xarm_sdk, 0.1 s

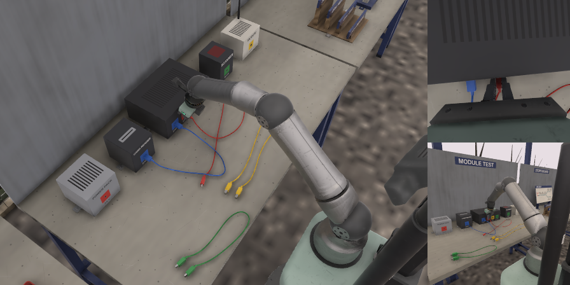R 722 -147 53, 33 -11 -94, -1 -99 12, 12. Camera 73 654 1217, 34 -51 -79, -83 -56 1
arm.set_servo_cartesian([721.5, -146.9, 53.4, 173.0, -19.1, 1.7])
arm.set_gripper_position(89)

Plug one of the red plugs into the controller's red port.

arm.set_servo_cartesian([720.5, -146.4, 53.4, 173.0, -19.1, 1.7])
arm.set_gripper_position(182)
